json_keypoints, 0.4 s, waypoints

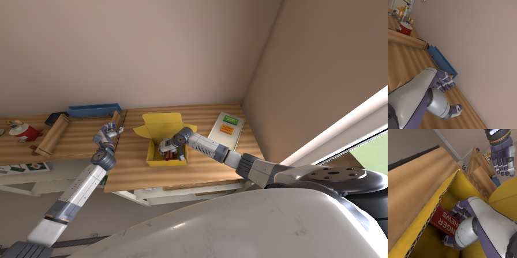R 508 13 21, 14 -3 -99, 25 97 0, 46, tips 15 15 124, 21 76 125, 4 76 125, -13 76 122, -27 72 109. L 666 243 181, 77 -58 -26, -60 -80 0, 44, tips 15 -17 125, 21 -76 125, 4 -76 126, -13 -77 121, -27 -79 109. Base. Head -18 53. Camera 121 -23 739, 57 -18 -80, -30 -95 0
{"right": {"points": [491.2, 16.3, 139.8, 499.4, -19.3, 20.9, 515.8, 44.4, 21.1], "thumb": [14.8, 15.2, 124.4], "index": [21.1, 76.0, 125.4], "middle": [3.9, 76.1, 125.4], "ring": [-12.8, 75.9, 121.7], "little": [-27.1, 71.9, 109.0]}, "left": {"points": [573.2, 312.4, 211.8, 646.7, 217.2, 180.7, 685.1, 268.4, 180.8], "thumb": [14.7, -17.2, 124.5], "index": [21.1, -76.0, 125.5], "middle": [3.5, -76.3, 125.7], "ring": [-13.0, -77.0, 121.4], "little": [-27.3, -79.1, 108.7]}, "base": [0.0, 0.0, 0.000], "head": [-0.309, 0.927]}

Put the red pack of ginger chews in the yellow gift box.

{"right": {"points": [491.2, 16.3, 140.2, 498.0, -24.6, 21.2, 517.1, 49.6, 21.5], "thumb": [14.7, 7.0, 124.6], "index": [21.1, 84.5, 125.5], "middle": [3.9, 84.4, 125.5], "ring": [-12.8, 84.4, 121.8], "little": [-27.1, 81.5, 109.0]}, "left": {"points": [573.2, 312.4, 211.8, 646.6, 217.1, 180.7, 685.2, 268.5, 180.8], "thumb": [14.7, -16.7, 125.0], "index": [21.1, -75.9, 125.4], "middle": [3.5, -76.4, 125.7], "ring": [-13.0, -76.4, 121.8]}, "base": [0.0, 0.1, 0.000], "head": [-0.310, 0.927]}
